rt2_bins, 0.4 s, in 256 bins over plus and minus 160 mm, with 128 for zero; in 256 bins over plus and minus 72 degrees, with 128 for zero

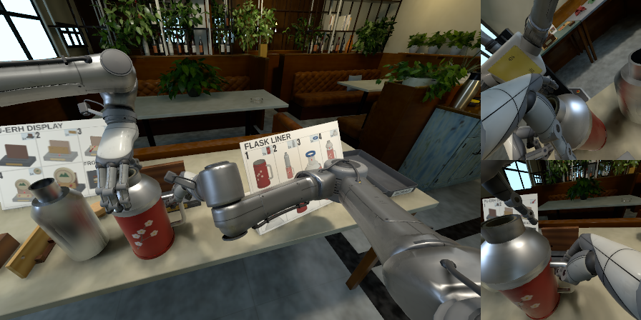R 534 77 142, 7 64 -77, 100 -10 0, 0, tips 19 52 132, 18 61 137, 6 44 129, -11 46 60. L 531 161 227, 0 0 -100, 100 -6 0, 104, tips 7 25 127, 25 -126 126, 6 -127 126, -11 -128 122. Base. Camera 142 -22 519, 81 -21 -55, -25 -97 0

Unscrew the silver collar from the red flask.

0 128 128 128 128 128 128 255 128 128 128 128 128 128 128 128 128 128 128 128 128 128 108 128 128 128 0 128 128 127 128 126 128 128 128 129 128 128 128 128 128 128
